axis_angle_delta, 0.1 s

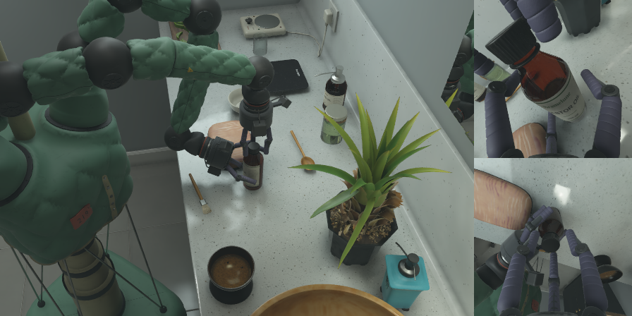R 428 356 155, 0 0 -100, 98 21 0, 50. L 437 371 63, 91 33 -26, 34 -94 -1, 94. Camera 923 -442 1110, -39 56 -73, 82 57 0

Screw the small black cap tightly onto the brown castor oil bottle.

right position: -0.1 -0.2 3.0; rotation: 0.76 -0.56 -0.32 1.6
left position: -1.6 -0.4 1.6
